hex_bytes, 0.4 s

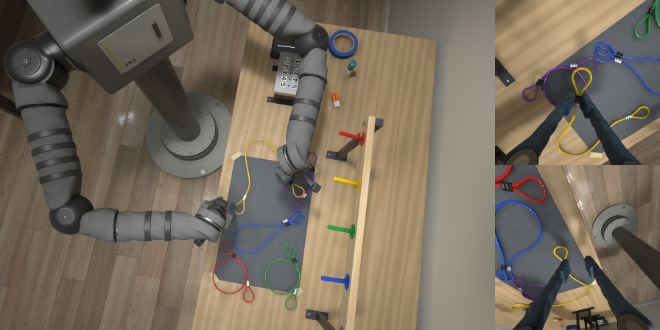R -79 1130 84, 12 95 29, -91 -1 41, 31. L 143 1136 168, 8 99 -11, -82 0 -58, 11. Camera 1208, 0 98 19, 100 0 0

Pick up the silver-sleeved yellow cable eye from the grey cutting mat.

696675A0C8187EE845C88800800800800800800FFF
